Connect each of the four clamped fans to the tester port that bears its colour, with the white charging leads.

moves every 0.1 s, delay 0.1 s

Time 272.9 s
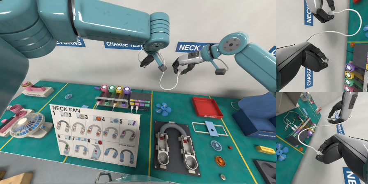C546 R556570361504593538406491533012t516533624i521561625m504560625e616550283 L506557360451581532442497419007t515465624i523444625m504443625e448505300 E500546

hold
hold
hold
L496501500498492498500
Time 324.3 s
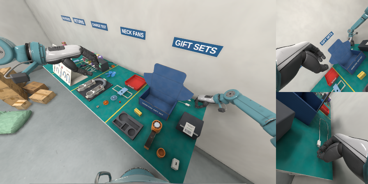C546 R611642356500600500441500581000t515541623i522551625m504550625e617571271 L453549334541587529430550450021t515471624i521435626m504435625e369533257 E500546

R491500507500509500500t500484501i501516501m500515501
R490500509500510500500t500478501i500520501m500519501
R490500510500511500500t500481500i499521500m500520500
R489500509500511500500
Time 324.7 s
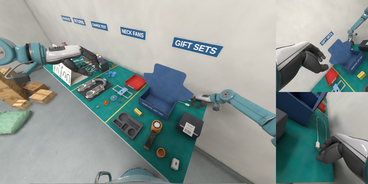C546 R607642359500600500452500587026t515525624i522566626m504565625e617570272 L453550334541587529430550450021t515471624i521435626m504435625e369533257 E500546

R489500509500511500500i499506499
R490500509500511500500t500499500m500503500
R490500509500511500500
R490500509501510500500
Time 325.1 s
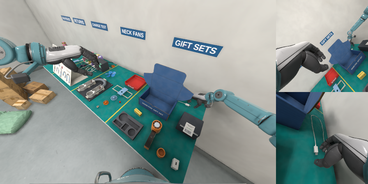C546 R602642363500600499468501595043t515518624i521575625m504575625e616570274 L453550334541587529430550450021t515471624i521435626m504435625e369533257 E500546

R491500508501509500500
R494500506500507500500
hold
R499500501500501500500
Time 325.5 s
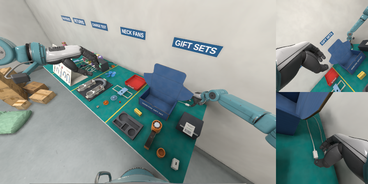C546 R599642365500600500478500597043t515518624i521575625m504575625e615570275 L454550334541587529430550450021t515471624i521435626m504435625e369533257 E500546

hold
hold
R500506499
R500511499
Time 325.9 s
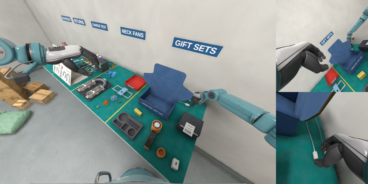C546 R599642365500600500478500598043t515518624i521575625m504575625e615571275 L453550334541587529430550450021t515471624i521435626m504435625e369533257 E500546

R500514500
R500512500
R500507500
hold
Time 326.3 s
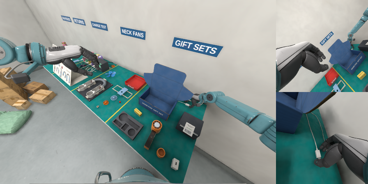C546 R599647365500600500478500598042t515518624i521575625m504575625e613573276 L453550334541587529430550450021t515471624i521435626m504435625e369533257 E500546

hold
Rt501500500
Rt500503500i500498500m500498500
Rt500505500i500496500m500495500
hold
R500502500i500496500m500495500
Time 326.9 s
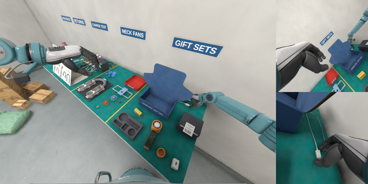C546 R599647365500600500478500598038t515519624i521573625m504571625e613573276 L454550334541586529430550450021t515471624i521435626m504435625e369533257 E500546

R500502500t500505500i500496500m500495500
Ri500496500m500495500
Rt500505500i500495500m500495500
R501502499t500505500i500495500m500495500
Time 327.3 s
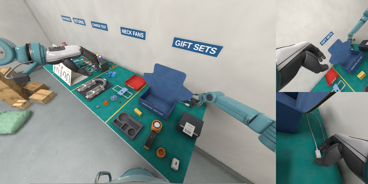C546 R599646366500600500478500598031t515522625i521569625m504565625e613573276 L454550334541586529430550450021t515471624i521435626m504435625e369533257 E500546

R506500495500498500500t500506500i500495500m500495500
R512500491500496500500t500501500i500495500m500495500
R517499488500493500500i500501500m500495500
R518499487500491500500m500495500
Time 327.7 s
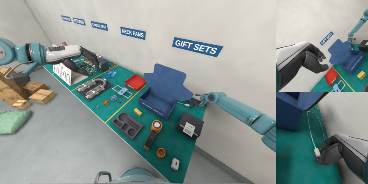C546 R602646363500600500474500597022t515526625i521564625m504560625e615572273 L453550334541587529430550450021t515471624i521435626m504435625e369533257 E500546

R518500487500490500500m500495500
R517500487500491500500m500495500
R515501488500493500500m500495500
R512501491500495500500t500503500i500499500m500497500
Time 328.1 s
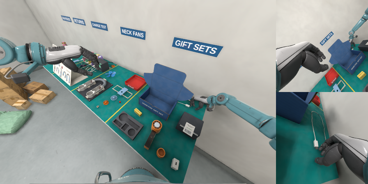C546 R610646357500600500461500592022t515524625i521567625m504554625e618572270 L453550334541586529430550450021t515471624i521435626m504435625e369533257 E500546

Rt501507499i500497499m500500499
R502501499500499500500t501511498i500494499m500499499
Rt501513497i500492498m500498498
Rm500498499
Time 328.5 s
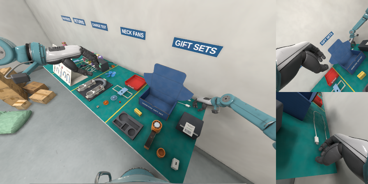C546 R612647356500600500458500591009t516533623i521562624m504552624e618572269 L453550334541587529430550450021t515471624i521435626m504435625e369533257 E500546

R500500500i500496499m500498499
Rm500498500
Rt499497503i500501502m500500502
Ri500501502
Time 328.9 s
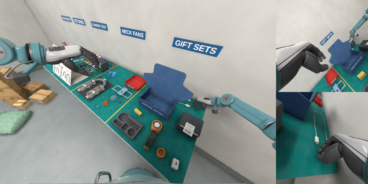C546 R612647356500600500458500591003t516537623i521559625m504550625e618572269 L453550334541587529430550450021t515471624i521435626m504435625e369533257 E500546

Rt499498502i500500501
Rt500499500m500505500
R500495500t500492500i500505500m500513500
R499488500500501500500t500485500i500511500m500518500
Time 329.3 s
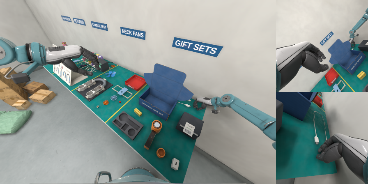C546 R612646356500600500458500591007t515535624i521559625m504555625e618572269 L453550334541587529430550450021t515471624i521435626m504435625e369533257 E500546

R495486503500504500500t500484500i500514500m500517500
R490491505500508500500t500490500m500512500e505490501
R486496508499512500500
R484498509499514500500
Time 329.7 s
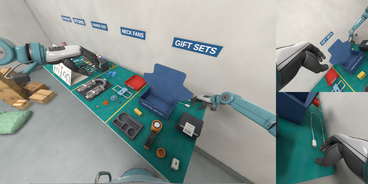C546 R608642358500600499471501596038t515520624i521573625m504573625e620568269 L453550334541587529430550450021t515471624i521435626m504435625e369533257 E500546

R481500509500515500500
R481500509500515500500
R484500509500514500500
R487502508500512500500
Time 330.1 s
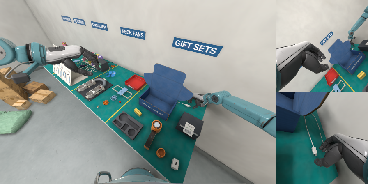C546 R601642361500600499489501599038t515520624i521573625m504573625e619568272 L453550334541587529430550450021t515471624i521435626m504435625e369533257 E500546

R491506505501508500500
R496510502
R499511500500501500500
R500510500
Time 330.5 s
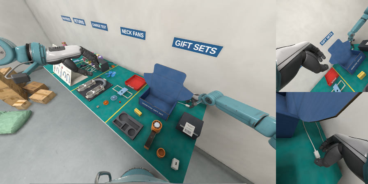C546 R599646363500600499496501600038t515520624i521573625m504573625e616571273 L453550334541587529430550450021t515471624i521435626m504435625e369533257 E500546

R500508500
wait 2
Rt500501500
Rm500499500
Rt500505500i500497500m500496500
hold
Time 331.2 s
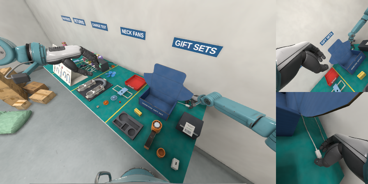C546 R599647363500600500496500600037t515520624i521572625m504572625e615572273 L453550334541586529430550450021t515471624i521435626m504435625e369533257 E500546

Rm500496500
Rt500505500i500497500m500496500
Rt500505500i500497500m500496500
Rm500496500
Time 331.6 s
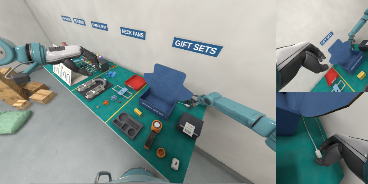C546 R599647363500600499496501600031t515523624i521569625m504567625e615572274 L453550334541586529430550450021t515471624i521435626m504435625e369533257 E500546

Rt500506500i500497501m500496501
Rt500506500i500497501m500496501
Rt500506500i500496500m500495500
Rt500506500i500494500m500494500
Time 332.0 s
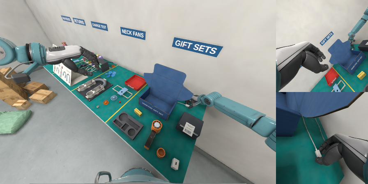C546 R599646363500600500496500600022t515528625i521566626m504563626e615572274 L454550334541586529430550450021t515471624i521435626m504435625e369533257 E500546

Rt500506500i500494500m500494500
Rt500502500i500499500m500494500
Rt500501499m500494499
Rt501507498i500495499m500498499
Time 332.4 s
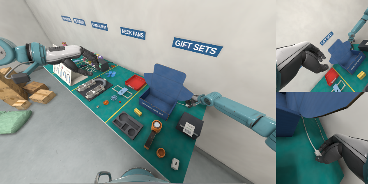C546 R599646363500600500496500600016t515529625i521563626m504557626e615572274 L454550334541586529430550450021t515471624i521435626m504435625e369533257 E500546

Rt501513497i500491498m500498498
Rt501518495i500489497m500497498
Rm500495497
hold
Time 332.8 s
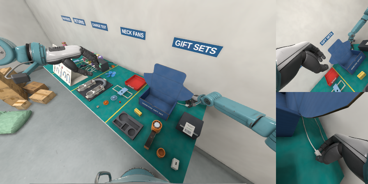C546 R599646363500600500496500600013t515532625i522561626m504558626e615572273 L454550334541586529430550450021t515471624i521435626m504435625e369533257 E500546

Ri499490497m500494497
Rt502515496
hold
R503501497
R508499495
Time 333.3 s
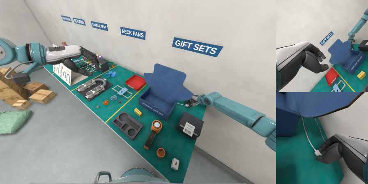C546 R600646362500600500496500600013t514532625i521561626m504557626e616572273 L454550334541587529430550450021t515471624i521435626m504435625e369533257 E500546

R512498493
R515498493
R516499492
R516500492
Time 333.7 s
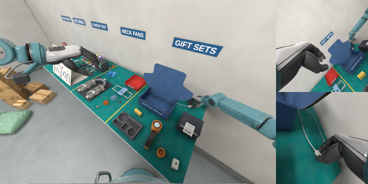C546 R605646360500600499496501600013t514532625i521561626m504557626e619570270 L453550334541586529430550450021t515471624i521435626m504435625e369533257 E500546

R514501493
R511502494
R507502496
hold
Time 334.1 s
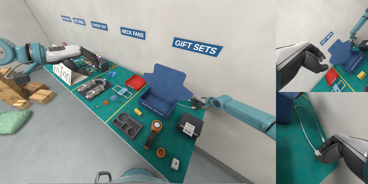C546 R610646357500600500496500600013t514532625i521561626m504557626e620569268 L453550334541586529430550450021t515471624i521435626m504435625e369533257 E500546

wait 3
Rt502510497i499493498m500496498
Rt500502500i500498500m500499500
Rt500499500i500501500m500501500
Rt500499500i500502500m500502500
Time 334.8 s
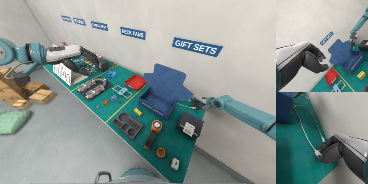C546 R610646357500600499496501600014t514530625i521561626m504558626e621569268 L454550334541586529430550450021t515471624i521435626m504435625e369533257 E500546

Rt500499500i500503500m500503500
Rt500498500i500503500m500503500
Rt501494500i500507500m500508500
Rt501493499i500507499
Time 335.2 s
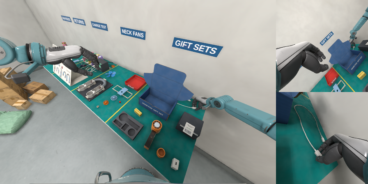C546 R610646357500600499496501600020t514529625i521564626m504562626e620569268 L454550334541587529430550450021t515471624i521435626m504435625e369533257 E500546

Ri500507499
hold
Rt500501500i500500501
Rt500503500i500497501m500502500
hold
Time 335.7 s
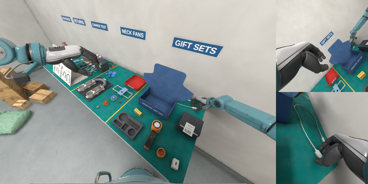C546 R610646357500600500496500600030t515524624i521570626m504567625e620569268 L453550334541587529430550450021t515471624i521435626m504435625e369533257 E500546

Ri500497500
R500501500500501500500i500497499
R500501500500503500500
R499500500500505500500i500498499m500499500
R498500500500508500500
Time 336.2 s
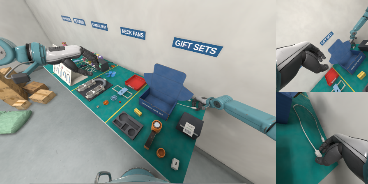C546 R610647357500600500499500600027t515526624i521567625m504568625e620570268 L453550334541587529430550450021t515471624i521435626m504435625e369533257 E500546

R497500500500510500500
R497500500500511500500i500501500
R498500500500510500500i500501501
R499500500500507500500
